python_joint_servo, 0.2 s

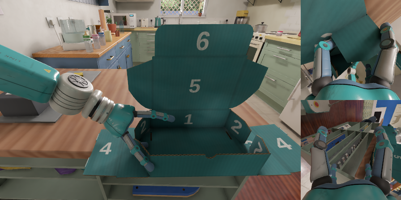R joints -3 45 -6 69 109 -84 -66, 307 -388 798, 10 87 -49, 75 26 61, 126, tips 0 -73 123, 73 0 123, 0 72 124, -72 0 123. L joints 71 35 -104 87 -18 14 -5, 423 -4 882, 0 -81 -59, 100 1 -1, 126, tips 0 82 118, 36 0 123, 0 -89 114, -73 0 123. Torso joints 535. Base. Head 0 31. Camera 165 0 1151, 85 0 -52, 0 -100 0
right.servo_j([-0.046, 0.779, -0.113, 1.213, 1.904, -1.457, -1.146])
right.gripper.move(0.126)
right.move_thumb(0.000, -0.073, 0.123)
right.move_index(0.073, 0.000, 0.123)
right.move_middle(0.000, 0.072, 0.124)
right.move_ring(-0.072, 0.000, 0.123)
left.servo_j([1.241, 0.617, -1.811, 1.525, -0.308, 0.252, -0.088])
left.gripper.move(0.126)
left.move_thumb(0.000, 0.082, 0.118)
left.move_index(0.036, 0.000, 0.123)
left.move_middle(0.000, -0.089, 0.114)
left.move_ring(-0.073, 0.000, 0.123)
torso.move(0.535)
base.move(0.000, 0.000, 0.000)
head.move(0.001, 0.548)

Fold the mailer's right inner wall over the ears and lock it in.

right.servo_j([-0.093, 0.870, -0.106, 1.414, 1.907, -1.408, -1.003])
right.move_thumb(0.000, -0.072, 0.123)
right.move_index(0.072, 0.000, 0.123)
right.move_middle(0.000, 0.072, 0.123)
left.servo_j([1.216, 0.613, -1.796, 1.513, -0.314, 0.254, -0.105])
left.move_thumb(-0.001, 0.080, 0.119)
left.move_index(0.053, 0.000, 0.123)
left.move_middle(0.000, -0.079, 0.120)
